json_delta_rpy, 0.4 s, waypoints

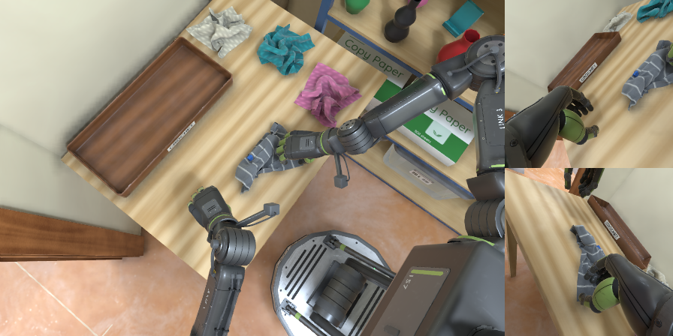R 431 -185 16, 4 3 -100, 87 50 5, 28, tips 15 25 124, 21 68 126, 4 69 125, -13 69 121, -27 71 109. L 511 46 92, 5 -1 -100, -94 34 -5, 29, tips 15 -25 125, 21 -69 125, 4 -69 125, -12 -70 122, -28 -72 110. Base. Camera 375 97 933, 14 -21 -97, -81 -59 1

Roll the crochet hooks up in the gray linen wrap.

{"right": {"position": {"x": -0.4, "y": -0.2, "z": -2.2}, "rotation": {"roll": 0.2, "pitch": -0.5, "yaw": -0.2}, "grip": 0.09, "thumb": {"thumb_x": 1.1, "thumb_y": 14.0, "thumb_z": -3.0}, "index": {"index_x": 0.0, "index_y": -9.2, "index_z": -2.1}, "middle": {"middle_x": 0.0, "middle_y": -5.1, "middle_z": -1.0}, "ring": {"ring_x": 0.0, "ring_y": -6.5, "ring_z": 0.0}, "little": {"little_x": 0.0, "little_y": -7.0, "little_z": 0.0}}, "left": {"position": {"x": -0.1, "y": 0.0, "z": 0.0}, "thumb": {"thumb_x": 0.2, "thumb_y": -0.5, "thumb_z": 0.0}, "index": {"index_x": 0.0, "index_y": 0.5, "index_z": 0.0}, "middle": {"middle_x": 0.0, "middle_y": 0.8, "middle_z": -0.1}, "ring": {"ring_x": 0.0, "ring_y": 0.8, "ring_z": -0.1}, "little": {"little_x": 0.0, "little_y": -0.2, "little_z": 0.0}}, "base": {"forward": 0.1, "left": -0.8, "turn_left": 0.0}}
